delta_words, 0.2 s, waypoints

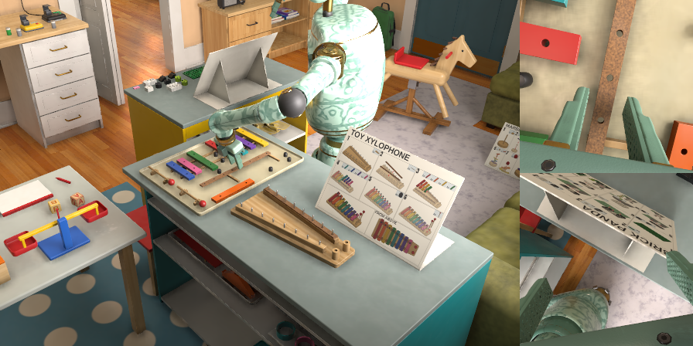R 64 743 2484, -41 91 5, 10 -1 100, 110. L -88 1085 1720, 23 95 22, 68 1 -73, 34. Base. Camera 1127, 0 55 84, 100 0 0

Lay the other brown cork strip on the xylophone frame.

R up 2 tipaway 0 L down 14 tipleft 1 B500500500
